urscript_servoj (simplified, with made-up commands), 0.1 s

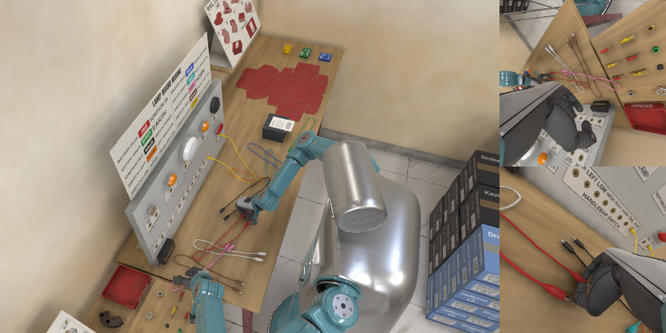R joints 57 43 -93 111 15 -81 104, 437 -203 -2, 0 0 -100, 92 -38 0, 0, tips 18 38 104, 18 59 106, 7 43 69. L joints 112 59 -126 122 53 -27 -69, 515 200 208, 92 -7 -39, 32 70 64, 12, tips 18 -28 106, 17 -66 108, 6 -44 74. Torso joints 356. Base. Camera 154 583 1329, 20 -61 -77, -95 -32 0
right: servoj([0.9950, 0.7486, -1.6217, 1.9342, 0.2693, -1.4186, 1.8238])
right: rq_move(255)
right: set_thumb([0.018, 0.038, 0.104])
right: set_index([0.018, 0.059, 0.106])
right: set_middle([0.007, 0.043, 0.069])
left: servoj([1.9529, 1.0304, -2.1960, 2.1320, 0.9277, -0.4679, -1.2020])
left: rq_move(223)
left: set_thumb([0.018, -0.028, 0.106])
left: set_index([0.017, -0.066, 0.108])
left: set_middle([0.006, -0.044, 0.074])
set_torso([0.356])
set_base([0.000, 0.000, 0.0000])

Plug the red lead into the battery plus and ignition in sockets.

right: servoj([1.0399, 0.7810, -1.5942, 2.0195, 0.3187, -1.4547, 1.7646])
right: set_thumb([0.019, 0.048, 0.099])
right: set_index([0.020, 0.047, 0.100])
right: set_middle([0.007, 0.043, 0.066])
left: set_thumb([0.017, -0.028, 0.106])
